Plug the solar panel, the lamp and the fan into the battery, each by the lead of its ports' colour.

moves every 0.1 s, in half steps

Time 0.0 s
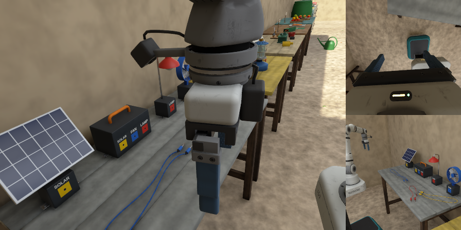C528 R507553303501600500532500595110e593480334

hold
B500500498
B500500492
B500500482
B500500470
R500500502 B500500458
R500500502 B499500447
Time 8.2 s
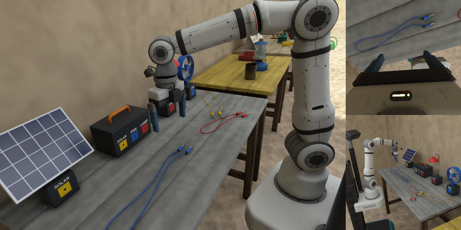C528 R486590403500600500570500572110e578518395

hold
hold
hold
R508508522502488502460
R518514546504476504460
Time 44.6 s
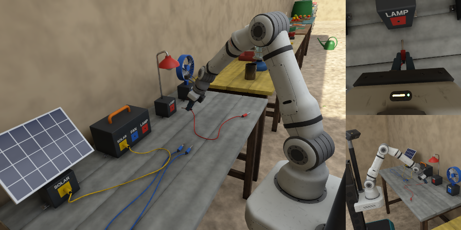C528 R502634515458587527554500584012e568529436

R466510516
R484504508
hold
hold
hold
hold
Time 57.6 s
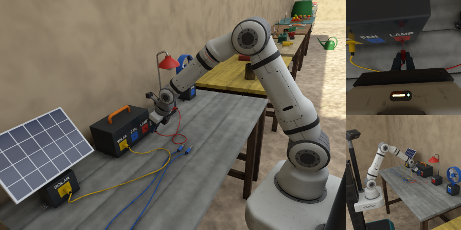C528 R459635470458587525552500585012e551530419

R480498514
R480498512
R480498514
R476500516
R476500516
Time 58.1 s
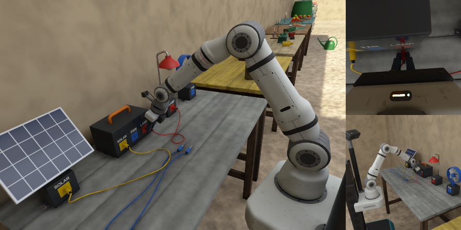C528 R455635472459588525552501585012e547533421

R470500518
R474500516
R476498514
hold
hold
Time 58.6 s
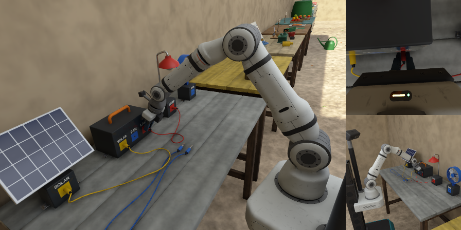C528 R453635474460589524552500585013e545535422

R488498508
R496498502504500508500
R502498500
R504498498
hold
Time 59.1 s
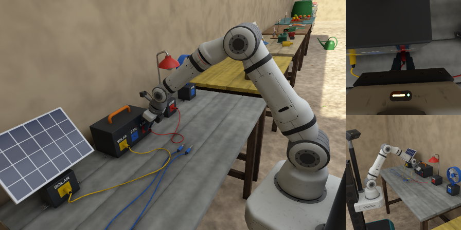C528 R453635474457587525552501585012e546534421

hold
hold
R502498500
hold
hold
hold
R500498500
hold
hold
hold
R500500500500500500518
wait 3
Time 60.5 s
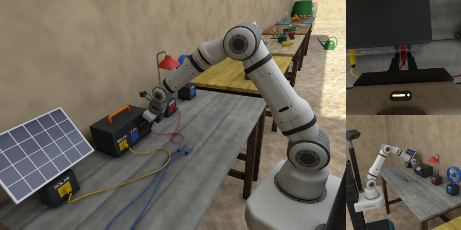C528 R453635474458587525552501585025e546534421

hold
hold
R504494498
R514476492
R530456480500504500500
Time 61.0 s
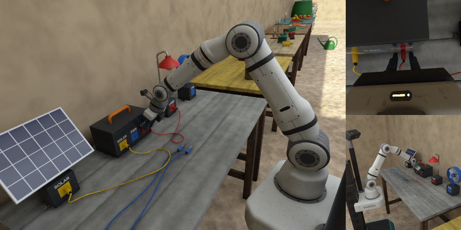C528 R455632473458587525552501585030e548532421

R554448462500514500500
R574454446500524500500
R586470432500534500500
R592488426500544500500
R592498424498550500500
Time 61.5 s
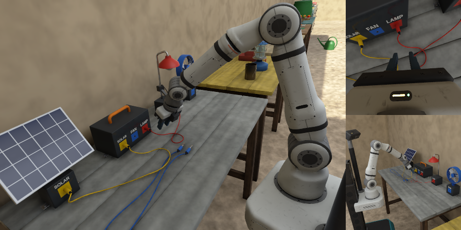C528 R476624456467587537576501566030e565522407

R588500424498556500500
R576500432500560498500
R562500440500562498500
R546502448500562498500
R532502454500562498500
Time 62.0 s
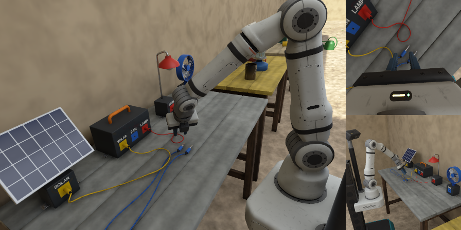C528 R493623439492586550599501515030e573519398

R514504464498562500500
R498506474498562500500
R480508486500560500500
R468514496500556498500
R468522508500546498500
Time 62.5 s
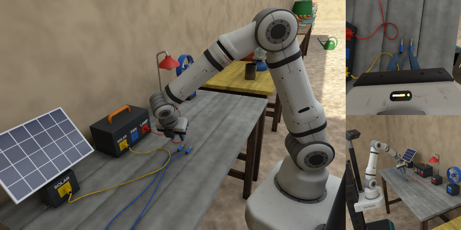C528 R490626435519586546592500461030e558523398

R478530514500536500500
R492530514500520502500
R502526514
R504514508500500500500
R502504502
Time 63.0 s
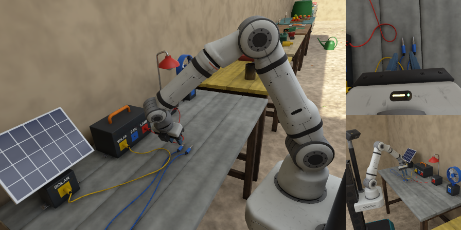C528 R488632438525586544586500450030e549528401

hold
hold
hold
R504508506
R508518512500498500500
R512532518
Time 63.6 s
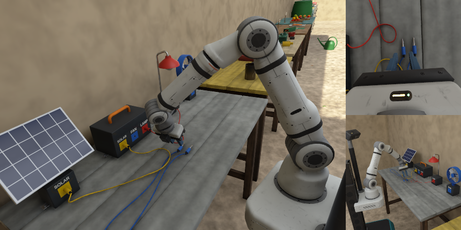C528 R489635440524586544587501451030e548528402

R514538518498498500500
R510538514
R504534508500498500500
R502528504
R502518502
